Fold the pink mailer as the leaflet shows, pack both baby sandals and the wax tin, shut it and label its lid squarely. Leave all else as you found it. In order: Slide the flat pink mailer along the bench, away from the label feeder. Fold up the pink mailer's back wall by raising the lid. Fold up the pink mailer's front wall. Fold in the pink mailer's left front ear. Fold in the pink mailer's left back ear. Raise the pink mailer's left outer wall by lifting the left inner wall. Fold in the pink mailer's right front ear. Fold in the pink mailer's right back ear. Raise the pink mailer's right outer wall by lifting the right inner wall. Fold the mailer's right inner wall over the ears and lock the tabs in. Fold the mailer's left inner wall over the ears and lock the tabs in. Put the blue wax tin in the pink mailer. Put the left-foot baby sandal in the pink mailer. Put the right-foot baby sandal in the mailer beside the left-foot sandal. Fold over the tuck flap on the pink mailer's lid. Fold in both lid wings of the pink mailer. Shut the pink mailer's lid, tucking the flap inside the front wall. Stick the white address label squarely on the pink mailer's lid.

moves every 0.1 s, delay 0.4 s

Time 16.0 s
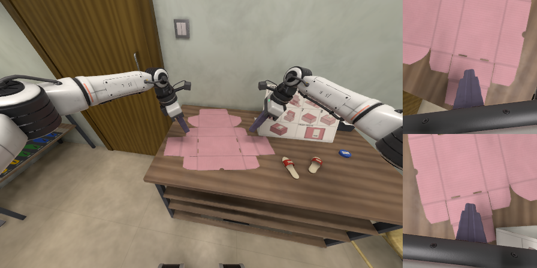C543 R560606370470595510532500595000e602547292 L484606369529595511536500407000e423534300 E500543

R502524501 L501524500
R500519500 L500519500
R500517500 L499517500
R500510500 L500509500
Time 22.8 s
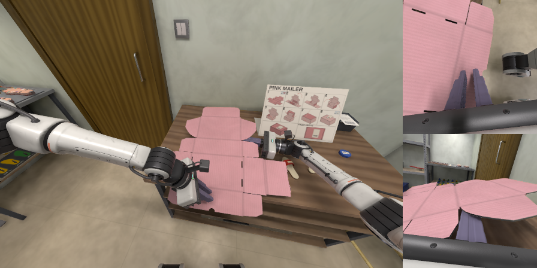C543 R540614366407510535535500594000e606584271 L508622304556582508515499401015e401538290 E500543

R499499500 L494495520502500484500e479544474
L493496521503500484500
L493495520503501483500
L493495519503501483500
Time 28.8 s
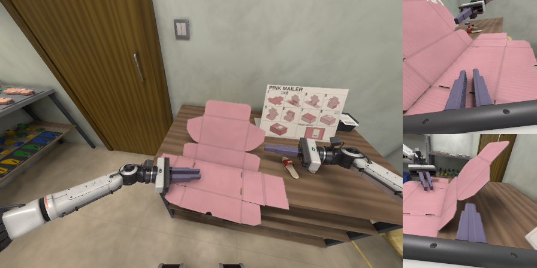C543 R573609343412529536538499593000e631567247 L500629326594528518518501402015e390583261 E500543

R502498489497498494500
hold
R500501501
hold
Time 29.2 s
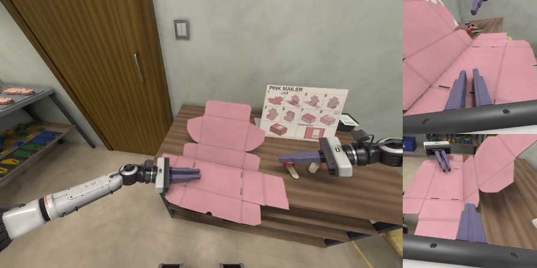C542 R576605327422556529535500594000e639548236 L500629326594528517518501402015e390583261 E500543

hold
hold
R500501502
R500502502
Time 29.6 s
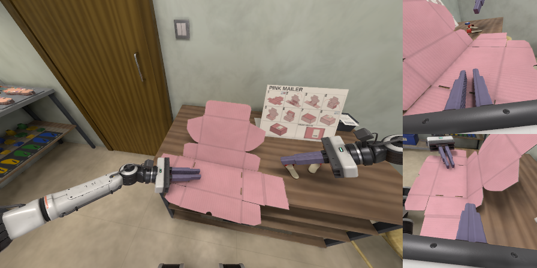C542 R576604326423557528534500594000e639547236 L500629326594528518518501402015e390583261 E500543

R499502502
hold
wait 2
R496501499503492498540 L496506498
R491502496506484495540 L495494495498500505485
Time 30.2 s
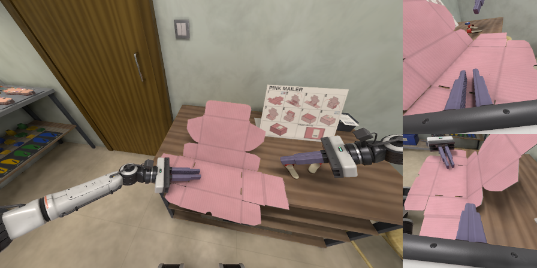C542 R576605327423557528534500594000e639548236 L500629326594528518518501402015e390583261 E500543

R486502494510476491540 L493486486498499504500
R483502492513470489540 L490482475499497504500
R482503491514468489540 L487489467500497504500
R482504491514467488540 L486495464500497504500
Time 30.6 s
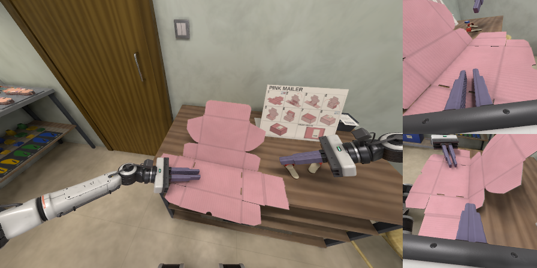C543 R574605325422559521522494597000e638550238 L499628324593532517518500402015e388580261 E500543

R483504491514466488540 L486499462499497504500
R483504492515466488540e486505530 L486500462498497504500e482476481
R484504493515466488540 L486500462498497504500e484476481
R485503493514466488531 L486499462499496503500e485477479
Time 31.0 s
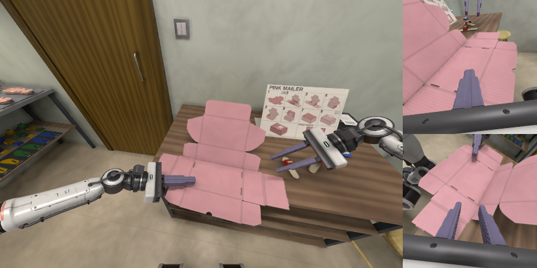C543 R566606322429570498472474592057e633558250 L493623311590537522523500403000e377570253 E500543

R485504493514466488500 L486500462499497503500
R485504495515466488500 L488501463499497504500
R485503496514467488500 L495510466
R485503496514467488500 L504520471499499501500
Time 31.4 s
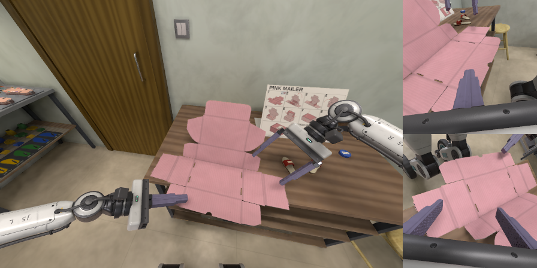C543 R559608318449584482425466557128e626560263 L487622294586543526529500404000e370560244 E500543

R484503497515466488500 L513529478
R481504500514469488500 L519531487
R470511506512483487500 L518526494
R459518513511500488500e464497531 L513519498500500501500
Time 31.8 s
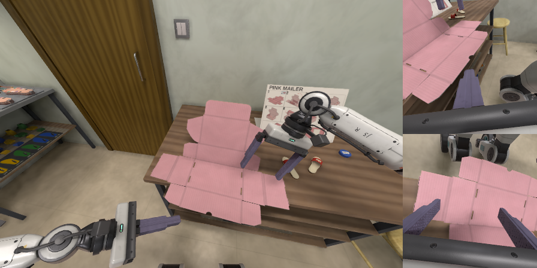C543 R553609316476595483403476503128e619561274 L485627279584547529533500406000e368556238 E500543

R458521516506518493500e463499527 L506511500
R463521518502532498500
R470521515501533500500
R477521511500526501500
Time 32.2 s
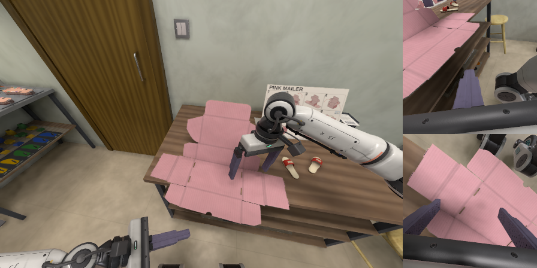C543 R539614319498600498403498474128e606560286 L492638275583547529533500406000e373567245 E500543

R486523507500515501500
R494526503500506501500
R499525501
R500521498
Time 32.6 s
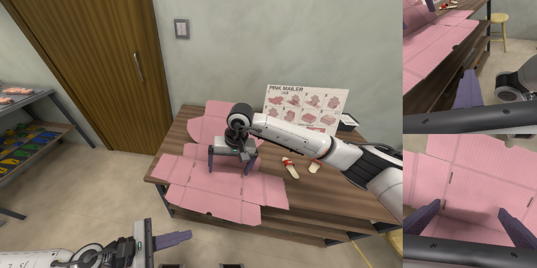C543 R526623325501600500402501518128e592565292 L493639275583547529533500406000e373568245 E500543

R499513490501498500500
R497514480500496500500
R496516474498494500500
R497517473498495501500
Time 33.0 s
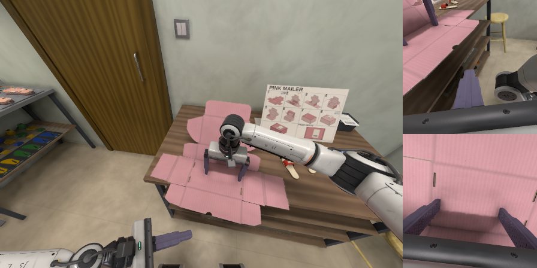C543 R524632326500600500403500523128e590569291 L493639276583547529533500406000e373568246 E500543

R499517480498497501500
hold
R501517491
R501517491
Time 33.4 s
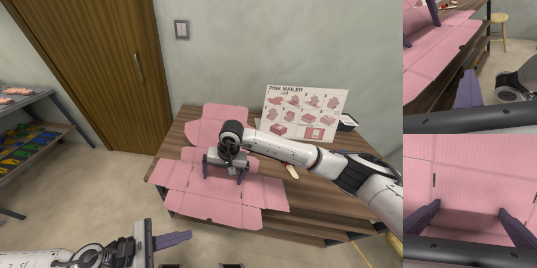C543 R523632320500600502401500516128e592569290 L493639276583547529533500406000e373568246 E500543

L502500502
L508503508
L515505515500501500500
L517500516
L514491514
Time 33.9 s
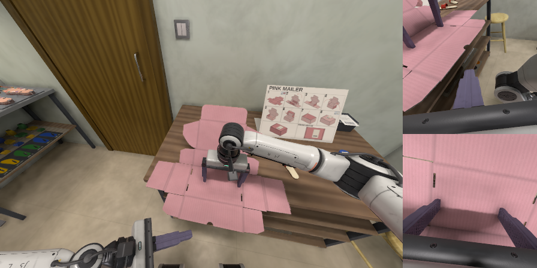C543 R522632319500600502401500516128e592570290 L493639276583547529533500406000e374568246 E500543

L508480511
L503471509
L503467516
L504469521
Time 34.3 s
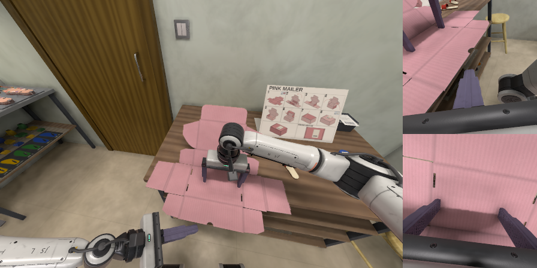C543 R522632319500600502401500515128e592570290 L499639281584547528532500405000e378569256 E500543

L505473526
L506477530
L506483533
L507489535
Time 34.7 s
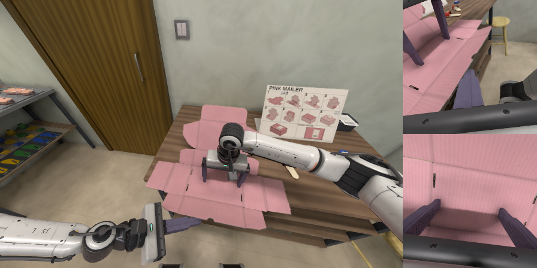C542 R522632319500600502401500516128e592570290 L500627285584547528532500405000e378558264 E500543

L506496534
L505503532
L504508527
L503509523
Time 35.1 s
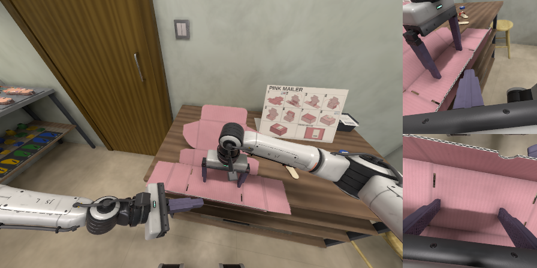C543 R522632319500600502401500516128e592570290 L503619297583548527531500405000e381550272 E500543

L501507515
hold
hold
L500501506
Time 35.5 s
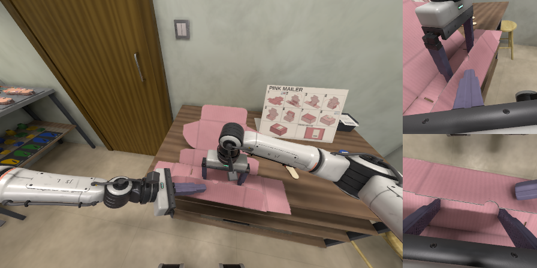C543 R522632319500600502401500516128e592570290 L505621309584548527531499405000e385552276 E500543

L498495497
L496490486
L495492477
L493497472
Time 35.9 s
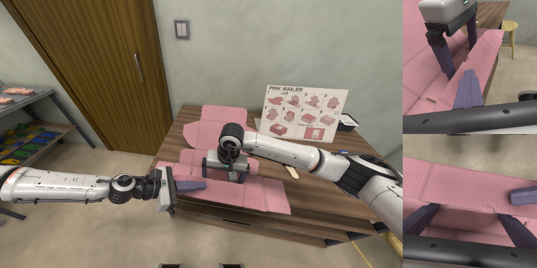C542 R522632319500600502401500516128e592570290 L505622310584547526531499405000e385553276 E500543

L486504469
L478510470500501499500
L470512482500503498500
L463514494500505498500
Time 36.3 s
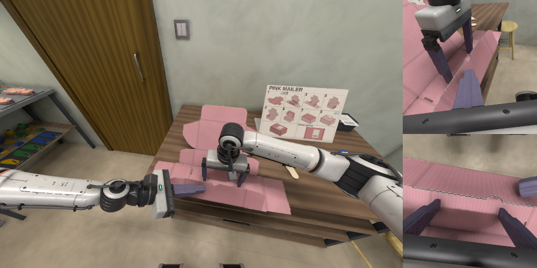C543 R522632319500600502401500516128e592570290 L503618302583547528532500405000e381550271 E500543

L459515502500507498500
L457515506500508498500e490505465
L464511507500506498500
L475506507501504498500
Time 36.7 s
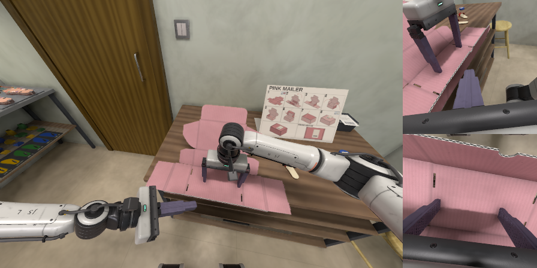C543 R522632319500600502401500515128e592570290 L492622292585546526530500404000e371555252 E500543

L486504504500503499500
L495502502
hold
hold
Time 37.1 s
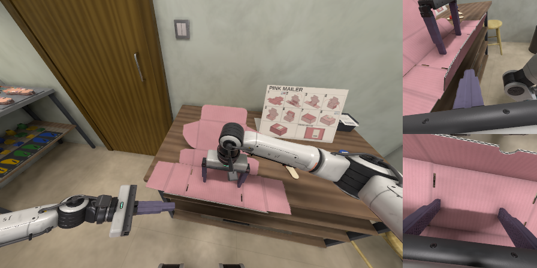C543 R522632319500600502401500515128e592570290 L475627294588543518520500402000e368556241 E500543

hold
hold
L501501500
hold
hold
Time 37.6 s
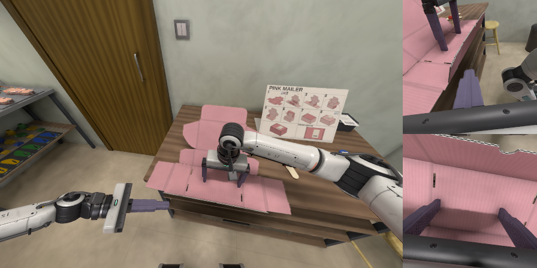C543 R522632319500600502401500515128e592570290 L473628294589542516518500402000e368556241 E500543

L500501503
L500497512
L500493522
L502491527
L506492529
L511494529
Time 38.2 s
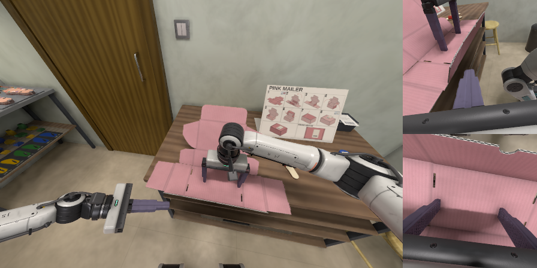C543 R522632319500600502401500515128e592570290 L473628295589542516518500402000e368556242 E500543

L516496526
L521497520
L525498513
L528500505
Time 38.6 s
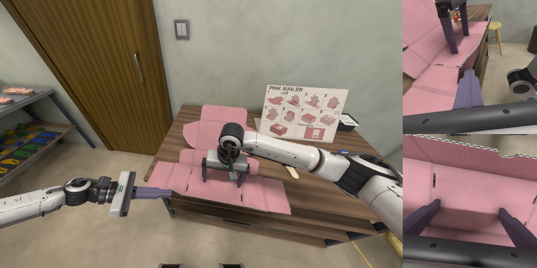C543 R522632319500600502401500515128e592570290 L475624307589543516518500402000e371558250 E500543

L529501496e509502516
L524501491
L518501488
L510502492
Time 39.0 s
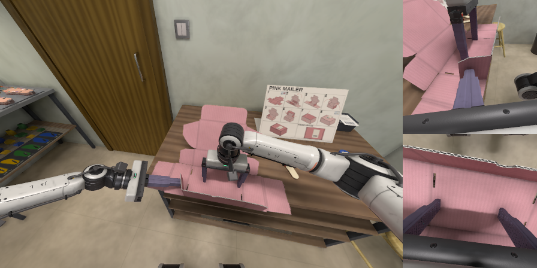C543 R522632318500600502401500515128e592570290 L484623314589543516518500402000e376561258 E500543

hold
hold
L499501501
L491500508500499501500
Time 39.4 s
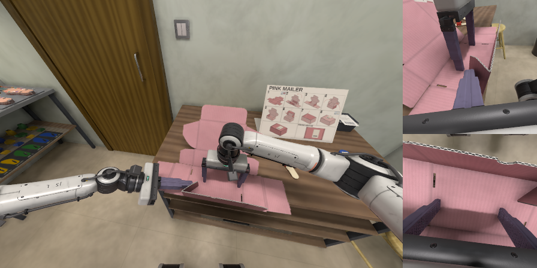C543 R522632319500600502401500515128e592570290 L494623310589542516518500402000e378561262 E500543

L482498517499498502500
L472497526499498503500
L465498532499498504500
L461500536
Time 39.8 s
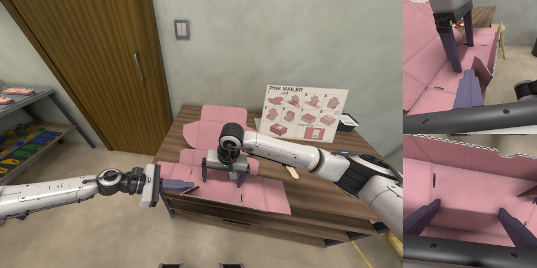C543 R522632319500600502401500515128e592570290 L493623310589543517518500402000e377561261 E500543

L461504537
L467508541e508504512
L476509545
L489510550
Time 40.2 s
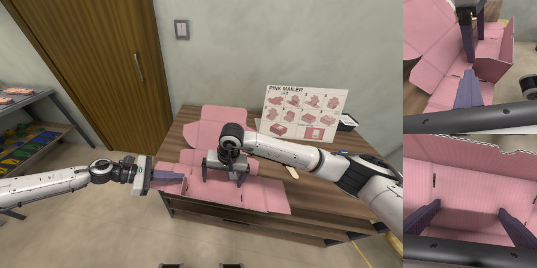C543 R522632319500600502401500515128e592570290 L480622322586547519521500402000e376558260 E500543

L502512550
L518510538
L528507524
L527504511
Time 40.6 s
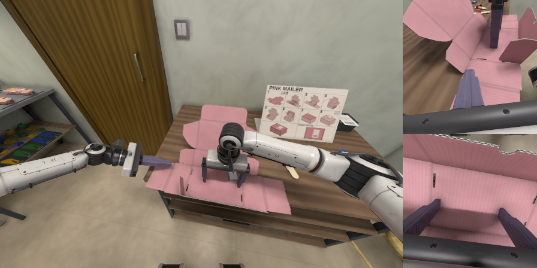C543 R522632318500600502401500515128e592570290 L466624341587547518521500402000e382561269 E500543

L521503502
L511502499
L504501499
hold
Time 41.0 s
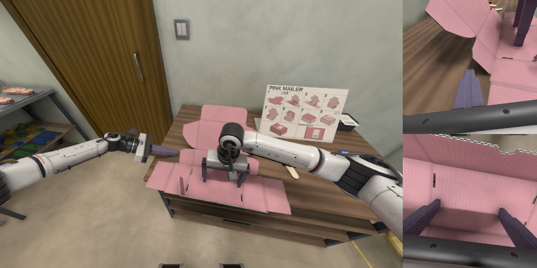C543 R522632318500600502401500515128e592570290 L475628355587546518521500402000e393565279 E500543

hold
L499497489
L498494478
L499491473
